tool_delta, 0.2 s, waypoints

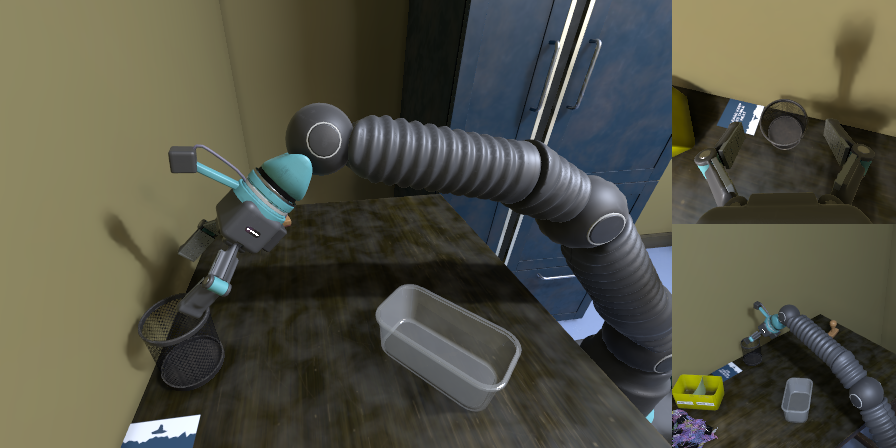R -187 251 282, -72 63 -30, -39 0 92, 96. Camera 394, -1 52 85, 100 3 0

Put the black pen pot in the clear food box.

R496500509500500500500
